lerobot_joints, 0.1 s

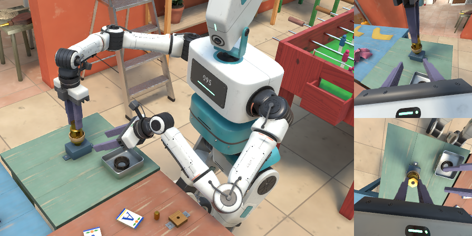R joints 97 31 -83 72 -87 101 24, 557 -202 141, 0 0 -100, -30 96 0, 30. L joints 54 21 -57 115 -138 67 24, 500 -88 121, 50 -65 -57, -79 -61 0, 70. Torso joints 298. Base. Camera 888 910 1051, -45 -65 -61, -85 53 6
{"right_j1.pos": 96.9, "right_j2.pos": 30.8, "right_j3.pos": -83.3, "right_j4.pos": 71.8, "right_j5.pos": -87.4, "right_j6.pos": 101.5, "right_j7.pos": 24.4, "right_grip.pos": 23, "left_j1.pos": 53.6, "left_j2.pos": 21.1, "left_j3.pos": -56.9, "left_j4.pos": 115.0, "left_j5.pos": -138.3, "left_j6.pos": 67.2, "left_j7.pos": 23.7, "left_grip.pos": 55, "t1.pos": 298.1, "forward.pos": 0.0, "left.pos": 0.0, "turn_left.pos": 0.0}

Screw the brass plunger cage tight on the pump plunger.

{"right_j1.pos": 96.9, "right_j2.pos": 30.9, "right_j3.pos": -83.4, "right_j4.pos": 71.9, "right_j5.pos": -87.4, "right_j6.pos": 101.3, "right_j7.pos": 53.8, "right_grip.pos": 0, "left_j1.pos": 53.6, "left_j2.pos": 21.0, "left_j3.pos": -56.9, "left_j4.pos": 115.0, "left_j5.pos": -138.3, "left_j6.pos": 67.3, "left_j7.pos": 23.7, "left_grip.pos": 55, "t1.pos": 298.0, "forward.pos": -0.1, "left.pos": 0.0, "turn_left.pos": 0.0}
